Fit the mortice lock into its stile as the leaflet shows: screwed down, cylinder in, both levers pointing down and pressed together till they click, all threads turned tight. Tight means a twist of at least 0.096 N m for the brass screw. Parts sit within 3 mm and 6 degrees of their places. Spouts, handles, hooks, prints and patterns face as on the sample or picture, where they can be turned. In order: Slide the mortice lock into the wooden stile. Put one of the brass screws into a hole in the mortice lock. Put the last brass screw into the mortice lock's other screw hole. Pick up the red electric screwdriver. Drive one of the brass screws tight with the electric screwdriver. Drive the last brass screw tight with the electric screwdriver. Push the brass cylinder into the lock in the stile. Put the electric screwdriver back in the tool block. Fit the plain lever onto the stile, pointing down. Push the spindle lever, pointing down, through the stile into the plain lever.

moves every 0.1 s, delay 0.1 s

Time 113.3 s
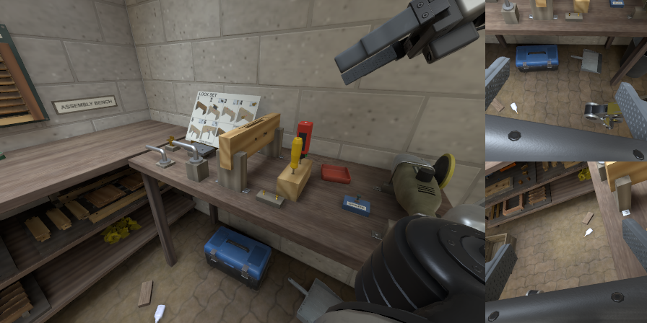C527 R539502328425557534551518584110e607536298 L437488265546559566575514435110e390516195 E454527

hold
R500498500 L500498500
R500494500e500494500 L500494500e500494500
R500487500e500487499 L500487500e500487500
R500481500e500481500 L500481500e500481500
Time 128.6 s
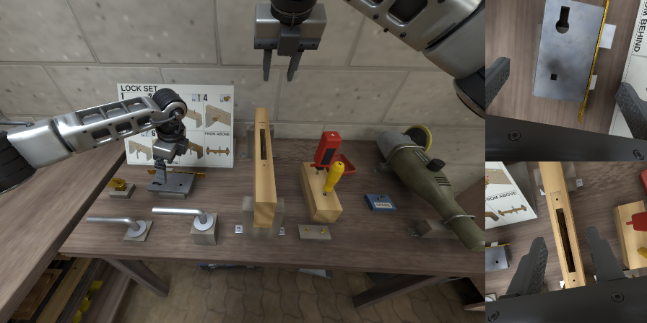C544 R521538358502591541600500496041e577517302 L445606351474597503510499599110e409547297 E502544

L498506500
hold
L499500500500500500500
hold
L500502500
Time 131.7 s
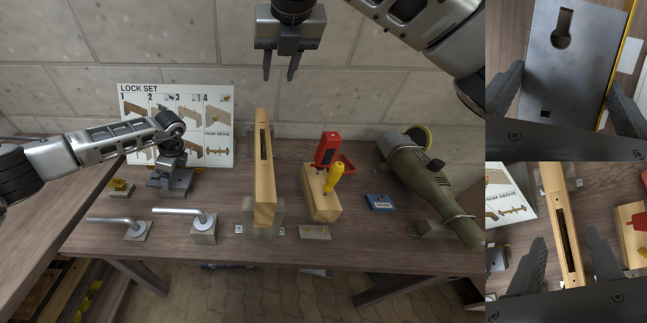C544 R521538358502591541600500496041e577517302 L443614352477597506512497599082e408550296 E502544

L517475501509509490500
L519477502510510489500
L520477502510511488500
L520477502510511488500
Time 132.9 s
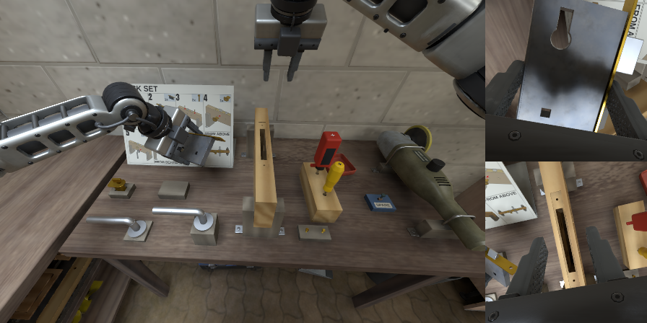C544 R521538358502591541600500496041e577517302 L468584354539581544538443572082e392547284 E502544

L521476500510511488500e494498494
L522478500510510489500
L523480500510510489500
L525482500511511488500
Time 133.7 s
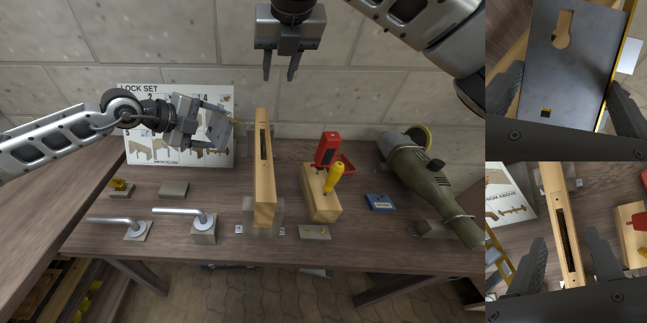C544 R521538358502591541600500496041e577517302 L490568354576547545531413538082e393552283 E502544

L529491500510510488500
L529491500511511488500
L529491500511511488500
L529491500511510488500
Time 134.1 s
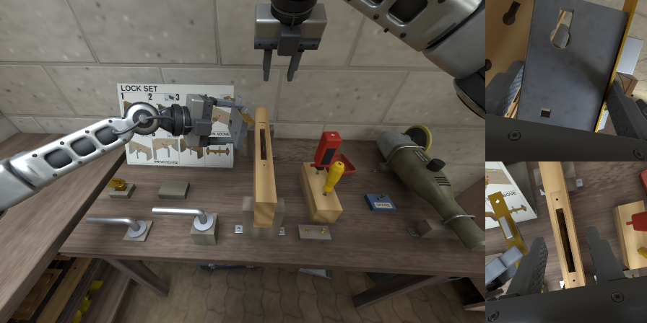C544 R521538358502591541600500496041e577517302 L502565354589526537519404521082e400561285 E502544

L529491500510510488500
L528492499510511489500
L525492499510510490500
L519494499508507492500
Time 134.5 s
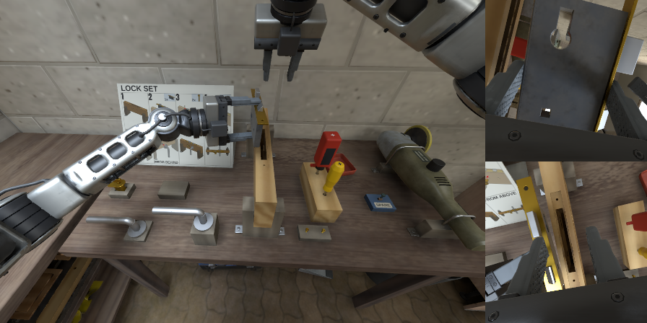C544 R521538358502591541600500496041e577517302 L513562354596508526506400506082e410570287 E502544

L512496499505504495500
L505498499
L501498500501500499500
L500499500
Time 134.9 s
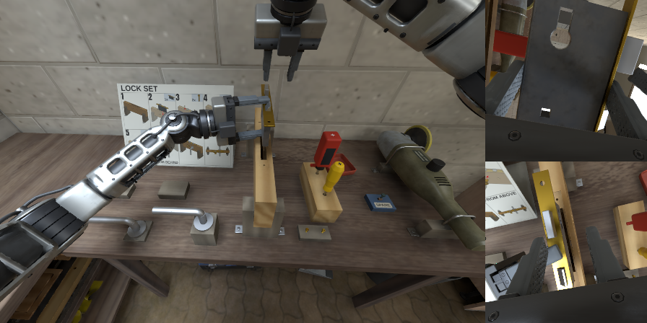C544 R521538358502591541600500496041e577517302 L517560354598500522500400500082e418576288 E502544

hold
R500501500
R497504502
R493507505
R489513509
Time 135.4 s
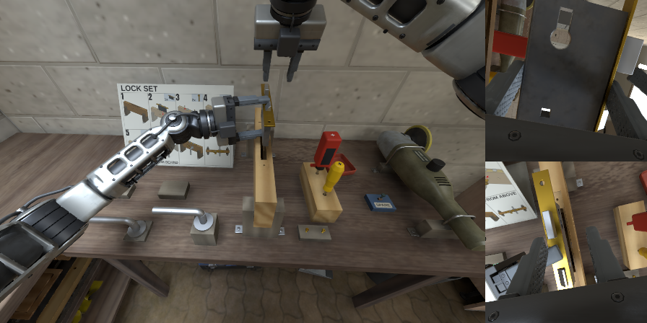C544 R520539358502591541600500496041e575518302 L517560354598500522500400500082e419576287 E502544

R488517511
R491518510
R496516508
R499512505
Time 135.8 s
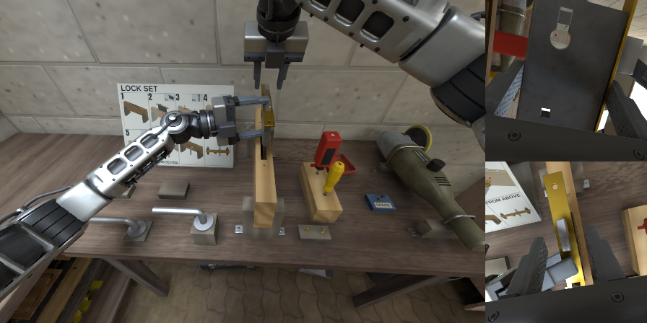C544 R516545362502591541600500496041e572520303 L517560354598500522500400500082e419576287 E502544

R500507503
hold
hold
R500500500500500500460
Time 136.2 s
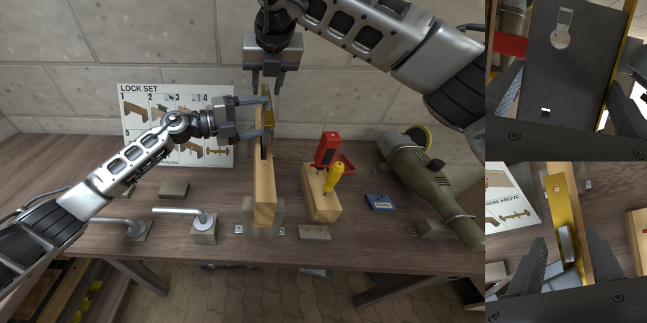C544 R516549364502591541600500496041e572522303 L517560354598500522500400500082e419576287 E502544

hold
hold
hold
hold
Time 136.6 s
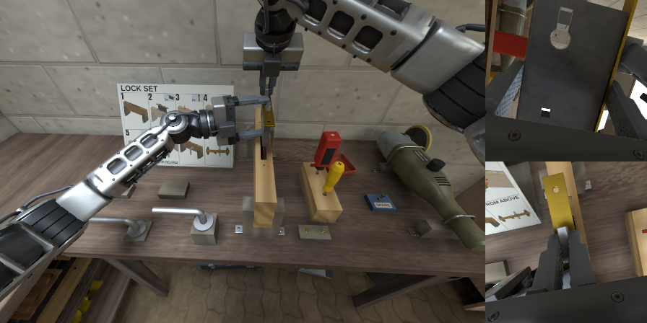C544 R516549364502591541600500496008e572522303 L517560354598500522500400500082e418576287 E502544

hold
hold
L500500500500501500518
hold
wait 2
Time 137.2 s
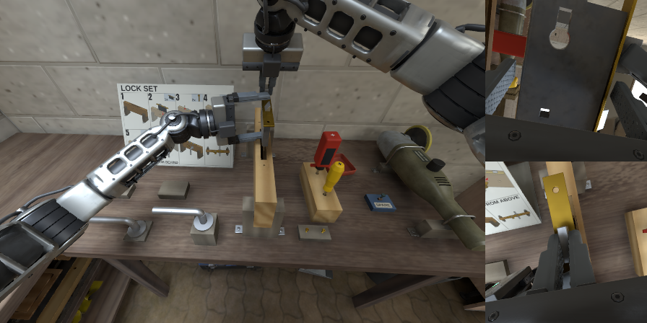C544 R516549364502591541600500496008e572522304 L517560354598500521500400500100e419576288 E502544

L499500499
L492500498
L482501496
L469502493
L460502491
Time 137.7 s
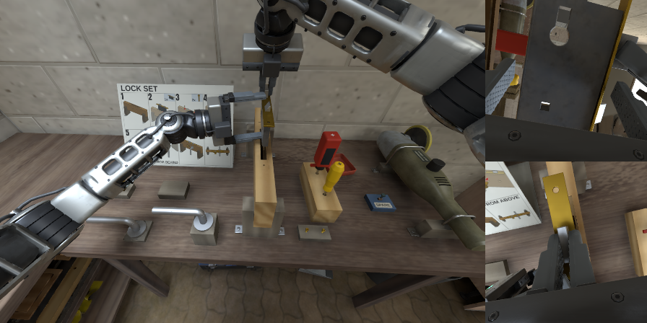C544 R516549364502591541600500496008e572522303 L512561353598500521500400500100e413576284 E502544

R500502500 L456503490
R501506499501500500500 L458505491
R501512499502500500500 L468505493
R501516499502501500500 L480503495
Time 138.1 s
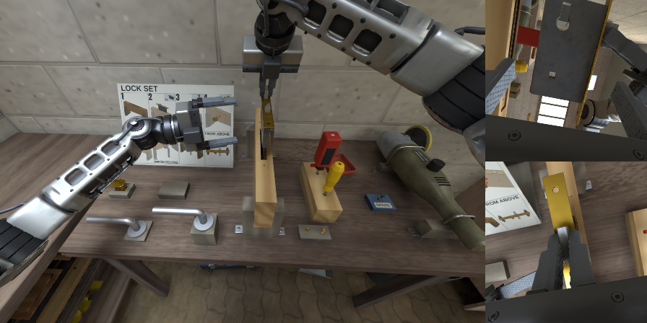C544 R516550364502591542600500496008e573523303 L496562349598500522500400500100e405576277 E502544

R501514500502501500500 L491502498
R500509499
R500503499 L500500500
hold
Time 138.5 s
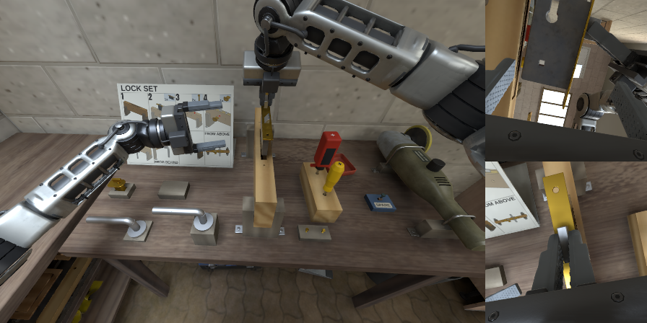C544 R516556363502590544600500495008e575526303 L490563348598500521500400500100e402576274 E502544

hold
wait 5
R500500500
R500501500
R500504500501500500500
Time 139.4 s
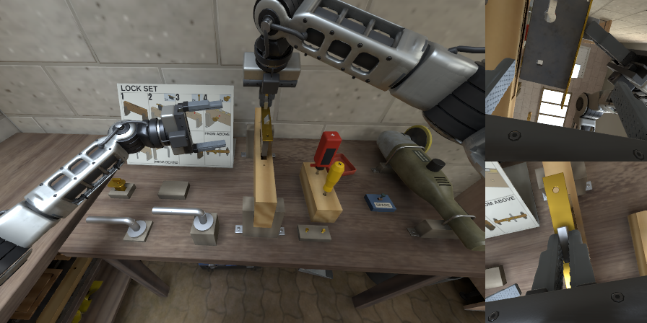C544 R516556364502590544600500495008e575526303 L490563348598500521500400500100e402576274 E502544

R500505499
R500506498
R500505498
R500504498
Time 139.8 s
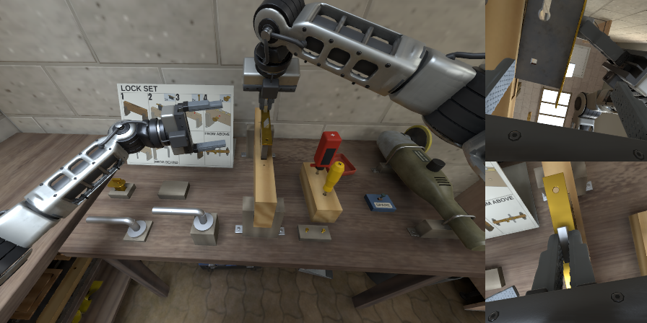C544 R516559363502589545600500495008e576528303 L490563348598500521500400500100e402576274 E502544

R500503497
R500504498
R500505500499500500500
R500505500
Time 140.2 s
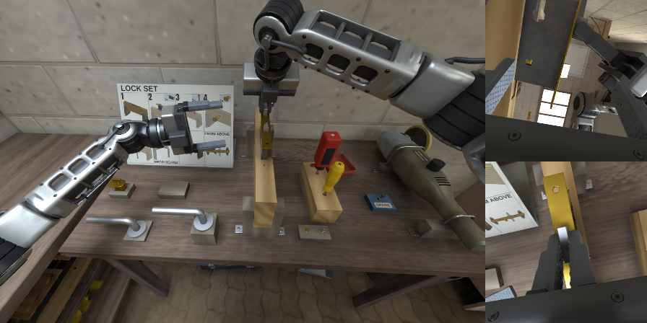C544 R517561363502589545600500495008e576529303 L490563348598500521500400500100e402576274 E502544

R499503500
hold
R500500500
hold
R500499499499500500500
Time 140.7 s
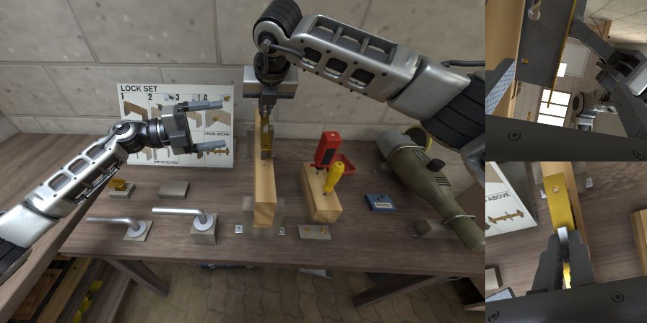C544 R516562363502590544600500495008e576530303 L490563348598500521500400500100e402576274 E502544

R500499499
hold
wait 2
R500502500
R500506501498500500500
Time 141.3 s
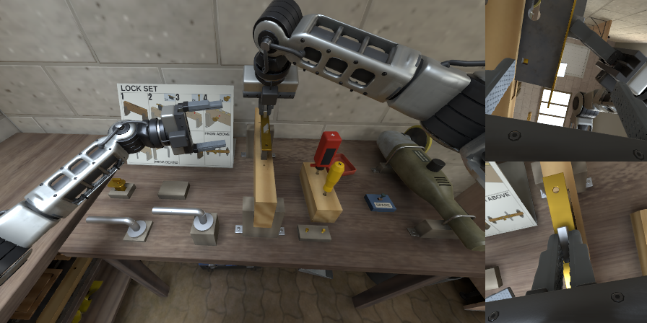C544 R516562363502590544600500495008e576530303 L490563348598500521500400500100e402576274 E502544

R500512501497500500500
R500517502
R500522501498500501500
R500524500
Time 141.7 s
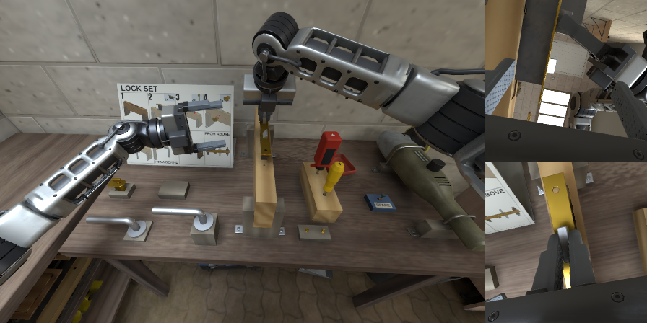C544 R516568364502591542600500495008e575532303 L490563348598500521500400500100e402576274 E502544

R500522500500500500500
R500519500
R500514500
R500510499
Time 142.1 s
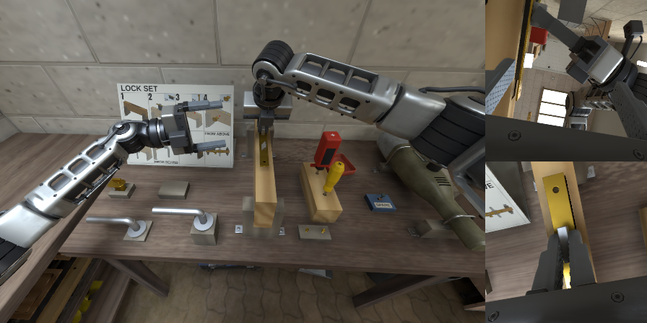C544 R516577364502591541600500495008e576537303 L490563348598500521500400500100e402576274 E502544

R500505499
R500503500
hold
hold
R500502500500500500515 L497502501498498502497
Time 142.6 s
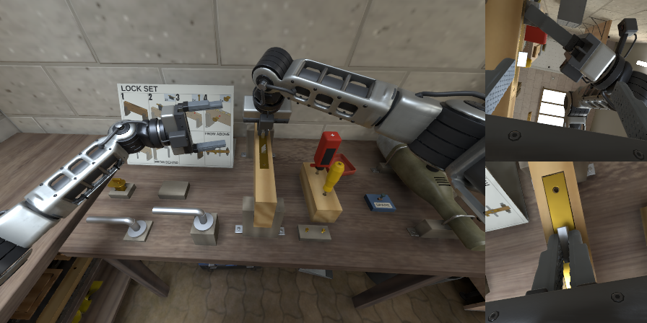C544 R516579364502591541600500495008e576538303 L490563348598500521500400500100e402576274 E502544

R500501500 L492504501497496504500
R500495500 L484506501494494506493
R501487499 L478509501491492509485
R503478494500499500500 L474510502490490511500
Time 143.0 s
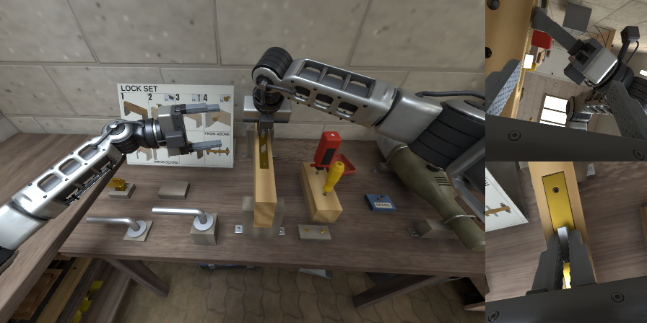C544 R516578364502591541600500495023e576537303 L485565348596508528507400507082e395571271 E502544

R508477486 L473511502490489511492
R516487473499498500500 L473512502490489512500
R522498461498497500500 L472512501490489512492
R526505455498496500500 L472511501490489512500
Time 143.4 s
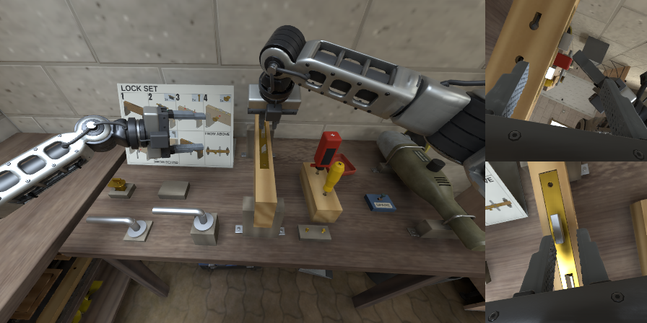C544 R521571355501591540600500498023e586535300 L474570349587529539521405524066e385559267 E502544

R527506453498496500500 L472511501489489511493
R527507452497496500500 L472512501489489511500
R527507453497496500500 L472512500489489512492
R525510456498497500500 L471511500489489512500
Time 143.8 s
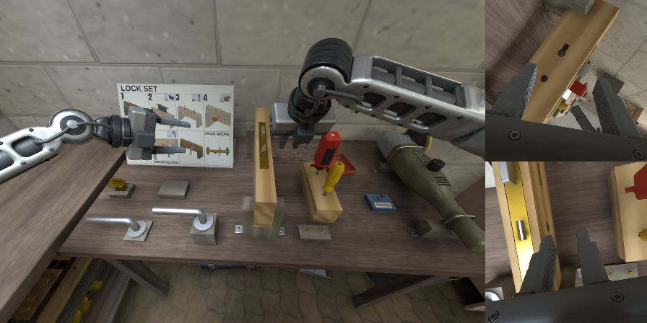C544 R532573335498592538600500504023e602538290 L462575349573549547531415542051e380550264 E502544

R523514459498497500500 L471511500489489511492
R520522464498497500500 L471512499489489511500
R516528471498497499500 L471511499490489512493
R512536478498498499500 L471511499490489512500
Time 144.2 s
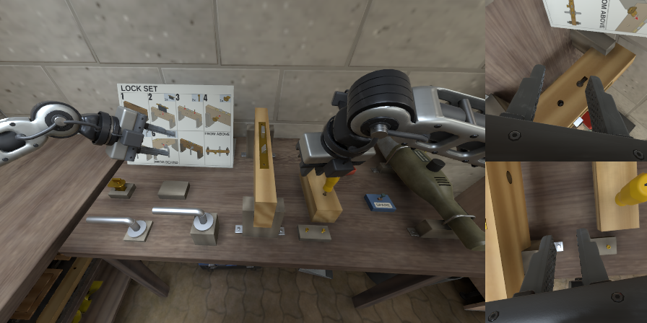C544 R541579321497593537600500508023e611540282 L451579349558566548535427558043e379546263 E502544

R508543484499498500500 L471511499489489512496
R505549488499498500500 L471511500489489512500
R504551492e504518488 L471511499489489511500
R503551494499499500500e502517490 L471512499489489511500
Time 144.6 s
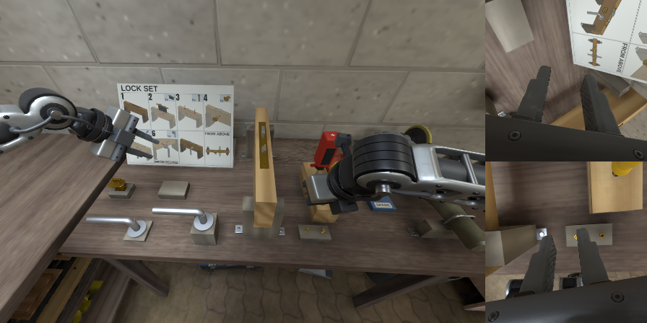C544 R545599312496594535599500512023e616549272 L437584349535583543536446576032e379544265 E502544

R502547494e500516492 L471511499490489512500
R502535495500499500500 L472511499490489512500
R501522497 L472512499489489512497
R500510499 L471512499489489512500
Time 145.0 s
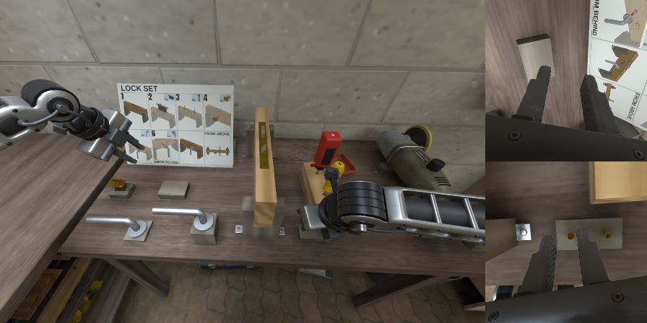C544 R546615311496594534599500512023e616554270 L426588348516592535531462587032e380544267 E502544

R500503500 L471511499490489512500
L471510498490489511500
L472511498490490511500
L475515498489490512500
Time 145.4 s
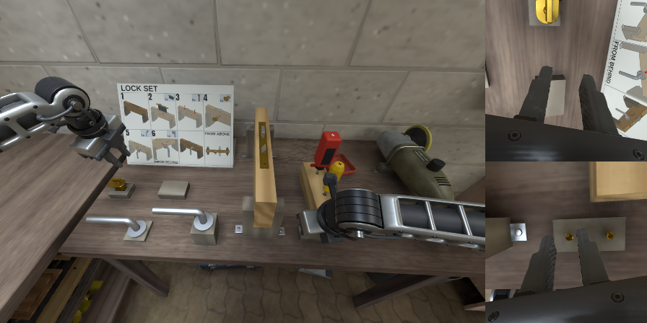C544 R546618310496594534599500513023e616555270 L412594348492598519519483597029e384545274 E502544

L479519498490489512500
R500500500 L486519498492491509500
L491517498494494507500
L496510499497497504500
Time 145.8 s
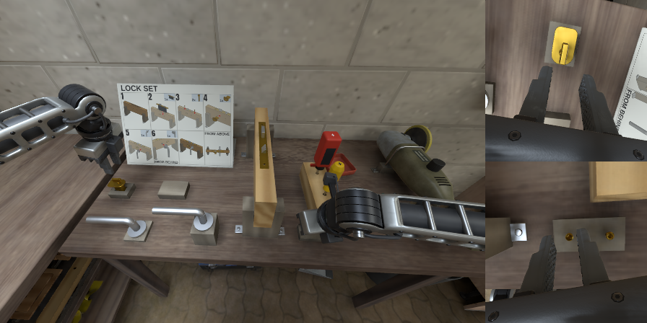C544 R546618310496594534599500513023e616555269 L404600347477597505508497600029e388547278 E502544

hold
hold
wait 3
R500501501
hold
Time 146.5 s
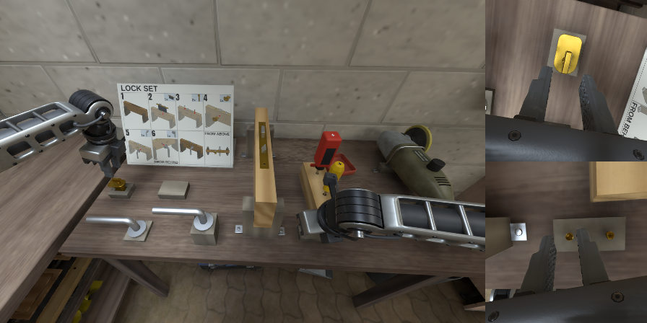C544 R546618310496594534599500513023e616555270 L403603347474597501505500600029e389548280 E502544

hold
hold
R500501500 L498509500
R500503500 L496518501
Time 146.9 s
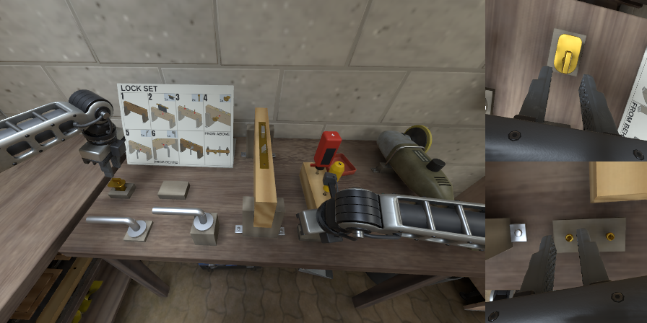C544 R546618310496594534599500513023e616555270 L403604347474597502505500600029e389548280 E502544

R500507500 L495524501
R501510500 L494524501
R501511500499500500500 L495519500
R501510500 L497513500
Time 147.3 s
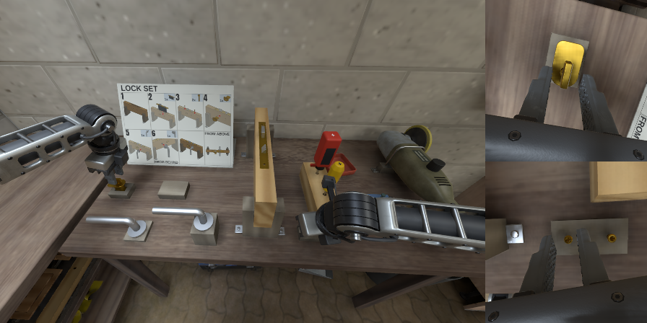C544 R546622310496594534599500513023e616556269 L401613347474597501505500600029e390551279 E502544

R501508500 L498506500
R501505500
hold
hold
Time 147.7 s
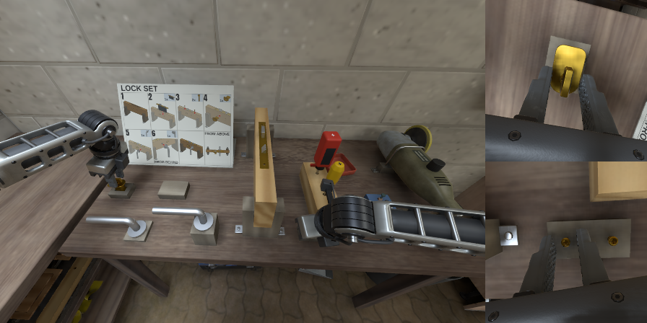C544 R547624311496594534599500513023e616558269 L400615347474597501505500600029e390552279 E502544

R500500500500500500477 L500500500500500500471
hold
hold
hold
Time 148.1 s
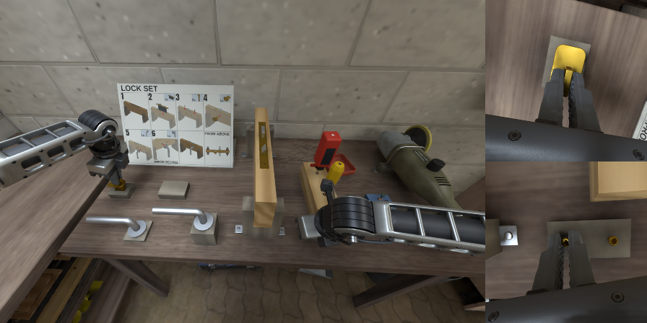C544 R547624311496594534599500513008e616558269 L400615347474597502505500600007e390552279 E502544

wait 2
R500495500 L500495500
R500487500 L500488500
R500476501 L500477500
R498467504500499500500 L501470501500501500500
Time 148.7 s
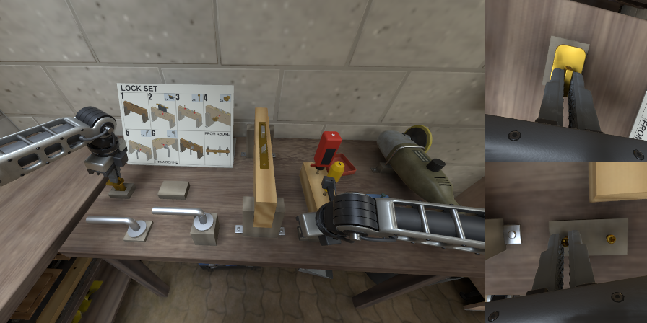C544 R546619311495594534599500513008e616556269 L400610347474597501505500600008e389550279 E502544

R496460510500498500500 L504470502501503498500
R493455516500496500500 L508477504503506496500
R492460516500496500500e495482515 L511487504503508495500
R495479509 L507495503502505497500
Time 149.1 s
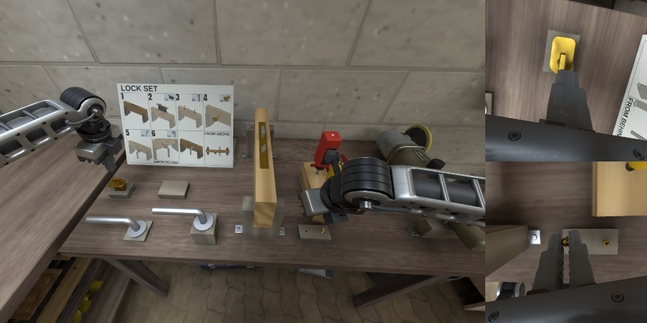C544 R544602316494594533598500517008e615549274 L403600348479598506513496599000e388547278 E502544

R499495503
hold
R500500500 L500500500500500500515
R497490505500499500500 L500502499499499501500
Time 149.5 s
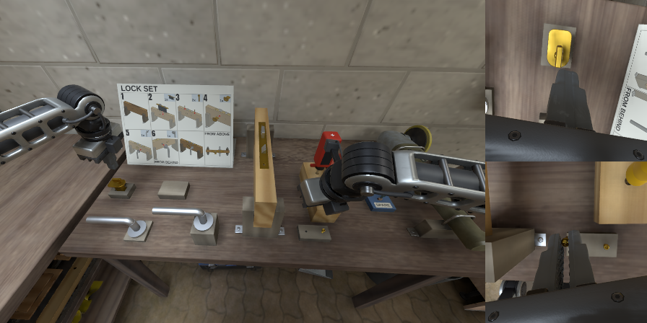C544 R544600317494594534598500518008e615548275 L404600349480598507514496599000e387547278 E502544

R493474514500497500500 L500504498498496502530
R491462522500495500500 L499506497498494503500
R489458525500495500500 L498507496498494504500
R488460526500495500500 L499506497498496503500
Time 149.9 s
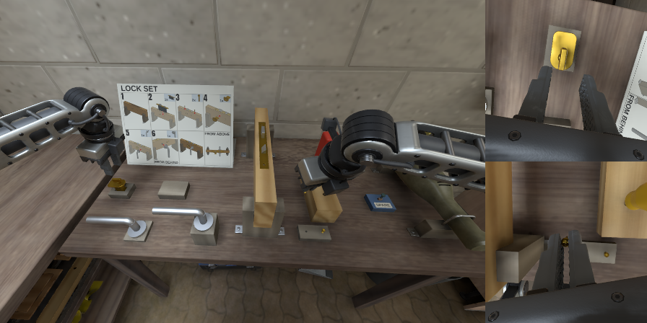C544 R540586325492594533597500523008e611543281 L403602347475597503507499600030e389548279 E502544

R487463529500495500500
R486469532500495500500
R485474535501495500500
R485481538501495500500
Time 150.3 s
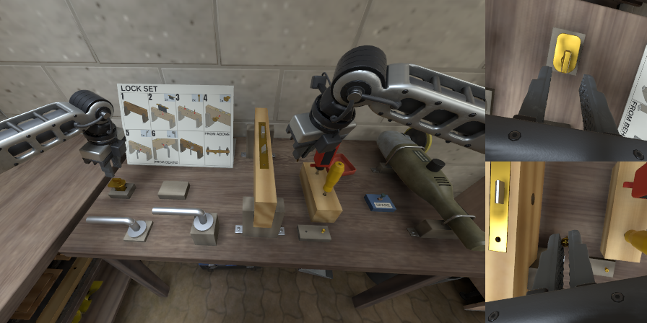C544 R535574336490594532595500530008e605538287 L404603347474597502506500600030e389548280 E502544

R484487542501495500500
R482492545500496500500
R482496547501496500500 L500500500
R482498547501496500500
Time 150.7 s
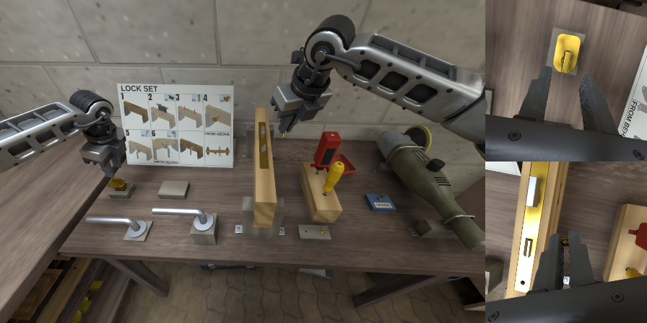C544 R527568357487594531593500537008e590534298 L404603347474597502506500600030e389548280 E502544

R482499547501496500500
R483502542501496500500
R486506533
R490510521501499500500
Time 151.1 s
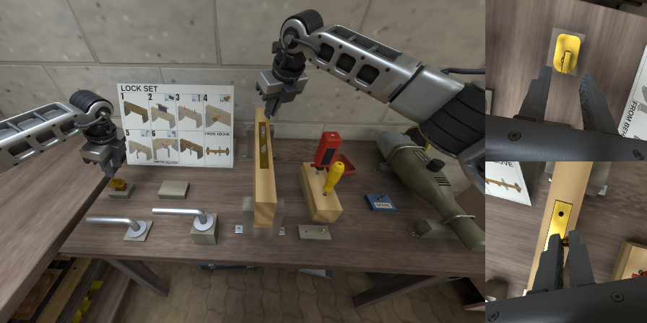C544 R520569374485594530591501542008e574532304 L404603347474597502506500600030e389548280 E502544

R493514510501499500500
R495513504
R497509501
R499505500
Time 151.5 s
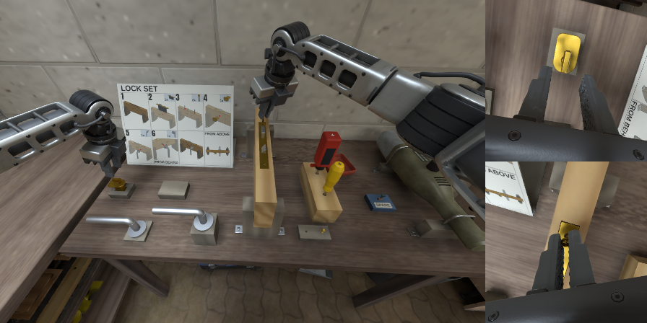C544 R517574377485594531590500543008e570534304 L404603347474597502506500600030e389548280 E502544

hold
hold
hold
R500501500 L498508500500499500500
R500502500 L496517500
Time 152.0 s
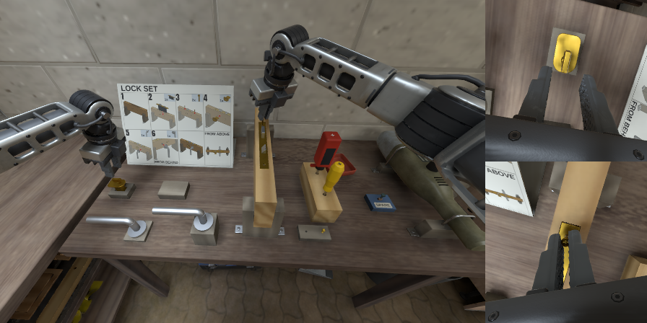C544 R517574377485594531590500543008e570534304 L403603347474597502506500600030e389548280 E502544

R500504500 L494524500500499500500
R500505500 L493525500500499500500
R500505500 L495520500
R500505500 L497512500500500500470
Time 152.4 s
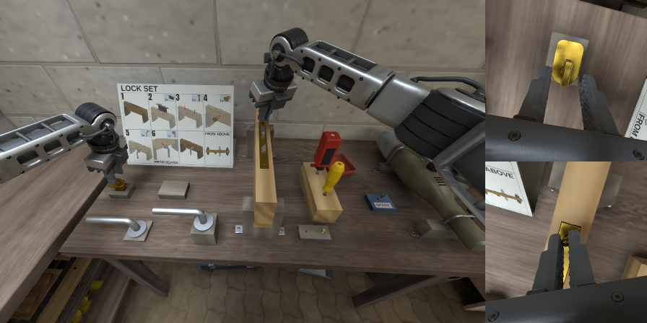C544 R517576377485594531590500543008e570535304 L401612347474597501504500600030e390551279 E502544

R500504500 L499505500
hold
R500501500500500499500
hold
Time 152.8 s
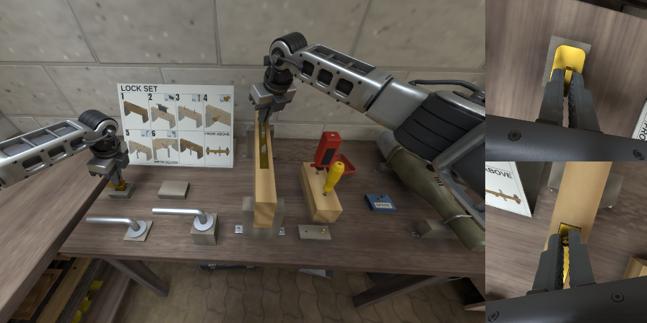C544 R517577377485594531590500543008e570536304 L400615347474597501504500600007e390552279 E502544

hold
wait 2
R500501499500500500515 L500495500
R500500499 L500489500
R500492500 L500477500
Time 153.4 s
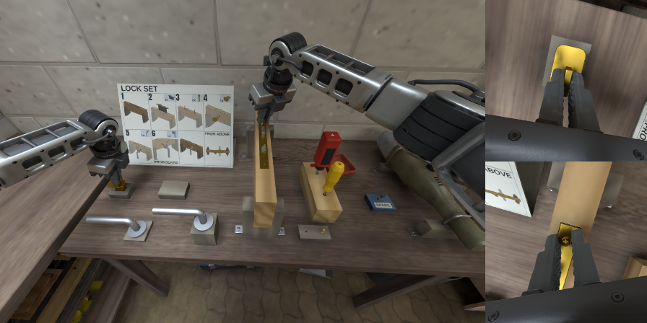C544 R517577377485594531590500543023e570536304 L400615347474597501504500600007e390552279 E502544

R501483499 L501469500
R504478493500501500500 L504470502501503498500
R510478484500502500500 L508477504503506497500
R518488471500503500500 L514486506505510494500
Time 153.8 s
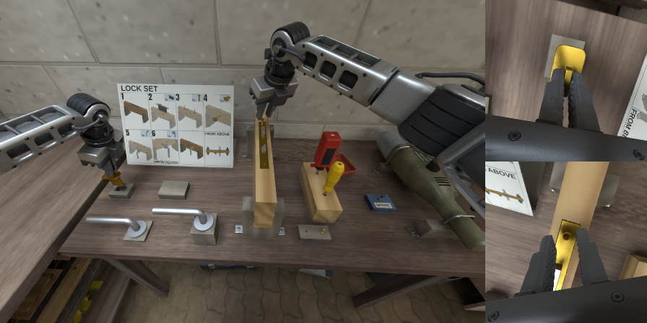C544 R518572375486594531591500542023e572533304 L401604347475597502506499600007e389548279 E502544

R525499459500505500500 L518493508506513492500
R529507453499506500500 L520497508507514491500
R529508452499506500500 L521498508508515491500
R529508451499505500500 L521498508508515491500
